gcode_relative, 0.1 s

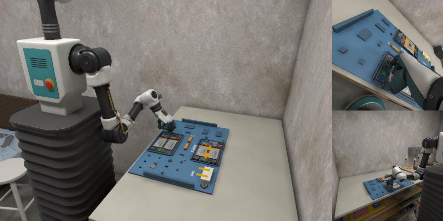R 333 -364 36, 0 8 -100, 0 -100 -8, 12, tips 17 29 106, 17 68 110, 7 43 74, -10 41 66, -21 39 60. Base. Camera -761 -780 682, 86 32 -40, 36 -93 0

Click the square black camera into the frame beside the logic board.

G91 G1 X4.8 Y-20.1 Z-0.3 A-0.3 B-0.1 C-1.2 S9.7
